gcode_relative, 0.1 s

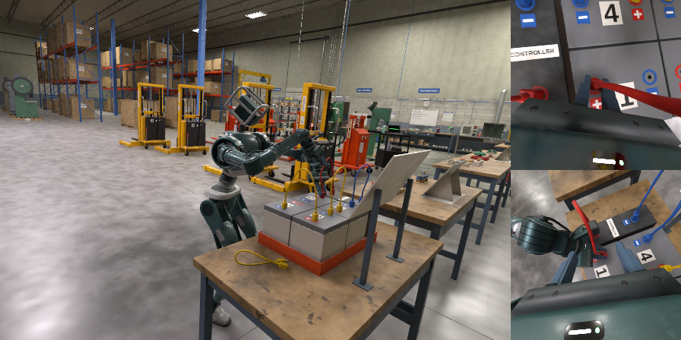R 532 -80 405, 40 60 -69, 83 -55 0, 70. L 563 -46 229, 42 -39 -82, -70 -72 -1, 20. Base. Camera 766 -1572 665, -36 91 -22, 92 39 7

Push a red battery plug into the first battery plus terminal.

T1 G91 G1 X-12.2 Y0.0 Z13.0
T2 G91 G1 X0.0 Y0.0 Z0.0 A0.0 B0.0 C0.0 S43.3
